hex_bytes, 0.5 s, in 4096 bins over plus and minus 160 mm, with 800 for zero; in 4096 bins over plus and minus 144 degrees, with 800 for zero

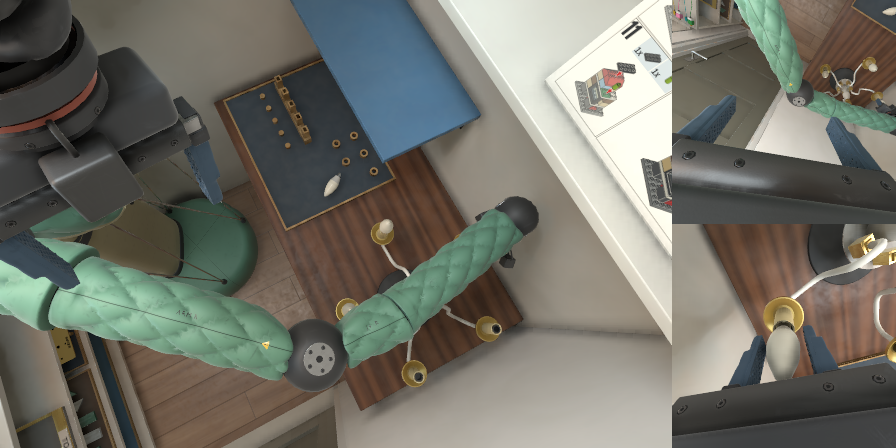R 391 953 198, -1 100 -1, -93 -2 -36, 46. L -145 283 67, -3 96 -29, 77 20 61, 110. Base. Camera 1215, 2 97 24, 100 -2 0

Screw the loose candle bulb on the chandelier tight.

8027FB7FE8028006829528017FF800800800800000800800800
